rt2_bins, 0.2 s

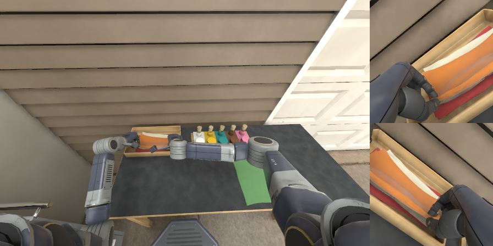R 511 59 63, 11 10 -99, 99 11 12, 0, tips 13 48 122, 16 61 124, 7 45 63, -10 43 56, -22 42 51. L 540 259 54, 11 -10 -99, -99 10 -12, 0, tips 15 -38 123, 17 -52 124, 7 -45 62, -10 -43 56, -22 -42 51. Base. Camera 114 -2 671, 70 -3 -72, -4 -100 0

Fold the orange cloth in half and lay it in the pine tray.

0 128 128 128 128 128 128 255 128 128 128 128 128 128 128 128 128 128 128 128 128 128 128 128 128 128 128 128 128 255 128 128 128 128 128 128 128 128 128 128 128 128 128 128 128 128 128 128
